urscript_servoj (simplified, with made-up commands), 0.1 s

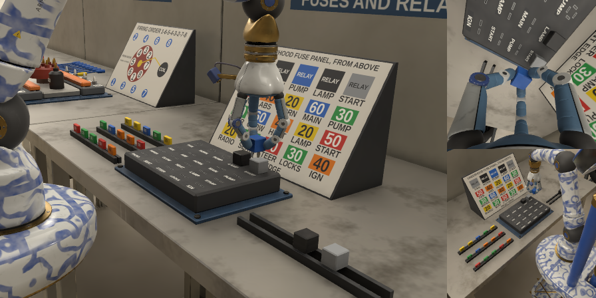R joints 17 19 -6 97 2 64 -23, 479 -168 1001, 0 0 -100, 100 0 0, 27, tips 0 -20 145, 19 10 145, -20 11 145. Torso joints 495. Base. Camera -113 -846 1258, 58 76 -29, 80 -60 3
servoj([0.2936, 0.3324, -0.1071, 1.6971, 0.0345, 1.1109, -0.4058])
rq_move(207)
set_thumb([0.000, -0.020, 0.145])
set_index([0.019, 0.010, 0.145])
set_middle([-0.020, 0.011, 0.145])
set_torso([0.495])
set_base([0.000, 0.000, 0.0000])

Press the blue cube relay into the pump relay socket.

servoj([0.1984, 0.3202, -0.0743, 1.7149, 0.0284, 1.1073, -0.2778])
rq_move(233)
set_thumb([0.000, -0.012, 0.141])
set_index([0.004, 0.004, 0.139])
set_middle([-0.005, 0.004, 0.139])
